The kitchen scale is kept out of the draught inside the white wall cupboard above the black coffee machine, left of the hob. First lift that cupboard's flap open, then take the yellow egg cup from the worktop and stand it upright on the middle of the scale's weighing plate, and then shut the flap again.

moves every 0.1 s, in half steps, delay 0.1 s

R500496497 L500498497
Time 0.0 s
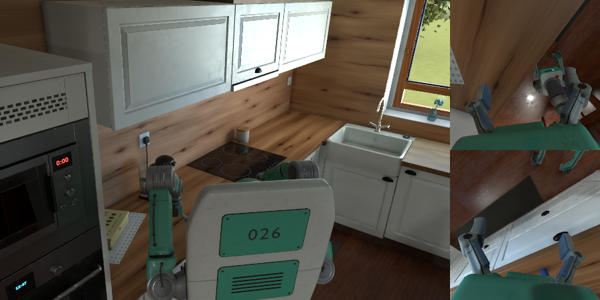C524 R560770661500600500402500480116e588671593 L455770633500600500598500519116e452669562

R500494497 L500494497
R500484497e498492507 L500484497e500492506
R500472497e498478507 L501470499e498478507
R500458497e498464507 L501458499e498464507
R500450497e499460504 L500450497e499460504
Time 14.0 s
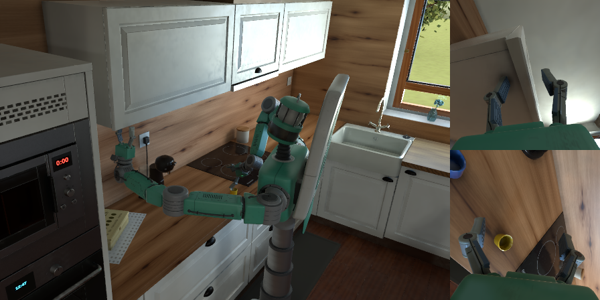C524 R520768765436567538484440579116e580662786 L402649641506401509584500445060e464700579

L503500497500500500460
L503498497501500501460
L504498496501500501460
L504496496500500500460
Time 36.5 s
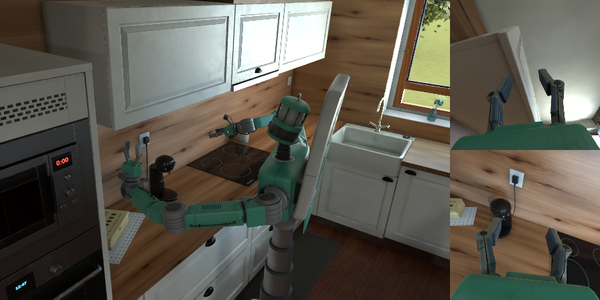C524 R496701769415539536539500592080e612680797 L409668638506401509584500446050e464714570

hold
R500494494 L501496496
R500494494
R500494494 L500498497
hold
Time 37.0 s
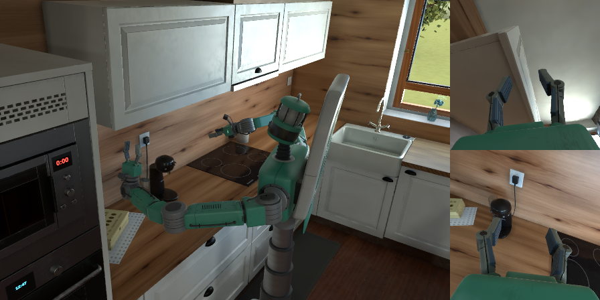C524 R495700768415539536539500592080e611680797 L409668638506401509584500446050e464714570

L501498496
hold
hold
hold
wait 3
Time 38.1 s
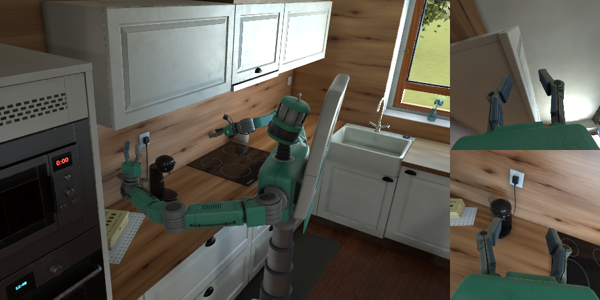C524 R495700768415539536539500592080e611680797 L409668638506401509584500446050e464714570

hold
hold
hold
hold
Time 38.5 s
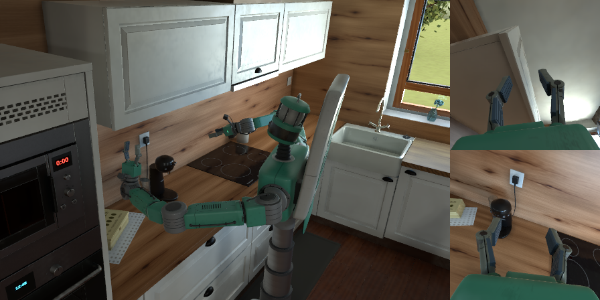C524 R495700768415539536539500592080e611680797 L409668638506401509584500446050e464714570

done
